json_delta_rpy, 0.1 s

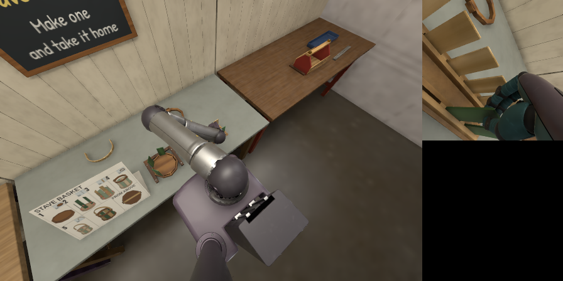R 409 -246 111, 0 -44 -90, 100 0 0, 0, tips 15 39 124, 22 54 125, 4 54 126, -10 40 66, -22 39 59. Base. Camera -6 114 1033, 37 -29 -88, -61 -79 0

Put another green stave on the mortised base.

{"arm": {"position": {"x": -0.1, "y": 1.8, "z": 14.1}, "rotation": {"roll": 0.0, "pitch": 0.0, "yaw": 0.3}, "grip": 0.01}}
